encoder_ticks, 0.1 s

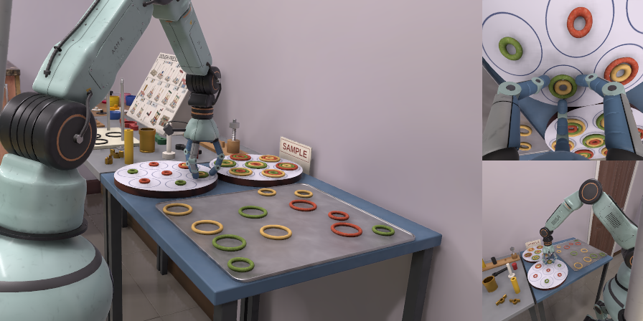R joints -26 29 100 -5 44 -5, 440 220 36, 0 0 -100, 83 56 0, 48, tips 0 -31 147, 28 16 147, -28 16 147. Torso joints 255. Base. Camera -294 -832 419, 62 74 -26, 78 -63 5
1757,2374,3183,1989,2547,1991,48,0,-31,147,28,16,147,-28,16,147,255,0,0,2048

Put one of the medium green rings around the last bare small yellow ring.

1759,2356,3185,1991,2562,1987,57,0,-36,147,32,18,147,-32,18,147,255,0,0,2048
